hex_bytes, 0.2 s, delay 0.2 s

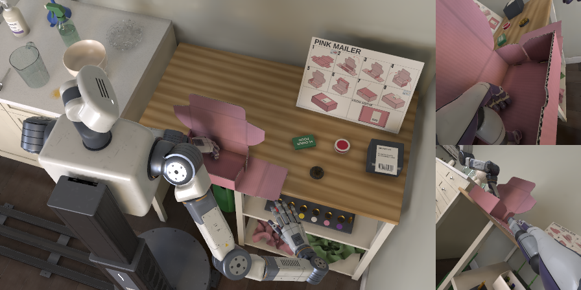R 122 1631 636, -26 77 58, -30 -64 71, 30, tips 56 104 74, 27 143 97, 4 154 102, -18 145 98, -40 124 85. L -154 1581 911, 0 100 0, -92 0 -39, 52, tips 15 -13 124, 22 -81 126, 4 -80 125, -13 -81 121, -27 -83 109. Base. Camera 2399, -6 85 52, 100 7 0

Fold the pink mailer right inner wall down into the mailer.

7FD7F8814800800800B128008008008008008008008008008008008008008008008008008008008008006EA8008008007F38007FE8057F3801800800800800800800800800800
